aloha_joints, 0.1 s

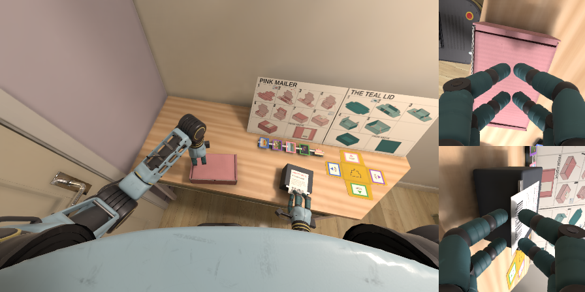R joints -52 0 5 101 47 19 -35, 273 -334 77, 85 -31 -43, 40 -14 90, 10, tips 19 -12 131, 19 14 131, -19 15 131, -19 -14 131. L joints 21 13 -41 94 23 -102 -130, 419 85 148, -1 0 -100, 99 14 -1, 2, tips 19 9 131, 19 -9 131, -19 -9 131, -19 8 131. Torso joints 872. Base. Head 0 60. Camera 118 -1 776, 50 0 -87, 0 -100 0
[0.361, 0.221, -0.712, 1.639, 0.410, -1.776, -2.273, 0.02, 0.019, 0.009, 0.131, 0.019, -0.009, 0.131, -0.019, -0.009, 0.131, -0.019, 0.008, 0.131, -0.902, 0.002, 0.084, 1.768, 0.827, 0.332, -0.609, 0.09, 0.019, -0.012, 0.131, 0.019, 0.014, 0.131, -0.019, 0.015, 0.131, -0.019, -0.014, 0.131, 0.872, 0.000, 0.000, 0.000, 0.000, 1.046]

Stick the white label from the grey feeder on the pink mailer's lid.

[0.361, 0.221, -0.712, 1.640, 0.410, -1.776, -2.273, 0.02, 0.019, 0.010, 0.131, 0.019, -0.009, 0.131, -0.019, -0.009, 0.131, -0.019, 0.009, 0.131, -0.888, -0.007, 0.095, 1.770, 0.830, 0.313, -0.619, 0.00, 0.019, -0.006, 0.131, 0.019, 0.009, 0.131, -0.019, 0.010, 0.131, -0.019, -0.009, 0.131, 0.872, 0.000, 0.000, 0.000, 0.000, 1.045]
